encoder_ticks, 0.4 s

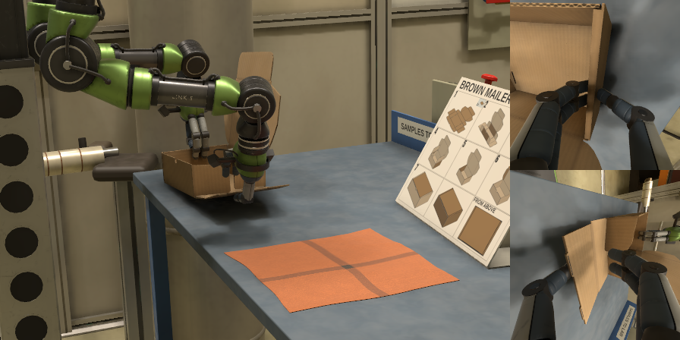R joints 16 -19 101 11 -85 -108, 315 -155 78, -1 79 -62, -1 62 79, 40, tips 0 -30 146, 12 27 147, -12 28 147. L joints 0 -17 103 -20 -87 -88, 349 211 62, 0 -34 -94, -1 94 -34, 4, tips 0 10 143, 12 -11 145, -12 -11 145. Torso joints 784. Base. Camera -243 -1759 536, 34 91 -25, 93 -36 -4
2225,1829,3194,2178,1083,823,40,0,-30,146,12,27,147,-12,28,147,2045,1860,3218,1817,1058,1050,4,0,10,143,12,-11,145,-12,-11,145,784,0,0,2048

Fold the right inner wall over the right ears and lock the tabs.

2135,1802,3297,2184,1024,925,39,0,-28,145,12,27,147,-12,28,147,2002,1860,3215,1781,1045,1094,0,0,-5,136,12,2,139,-12,4,139,784,0,0,2048
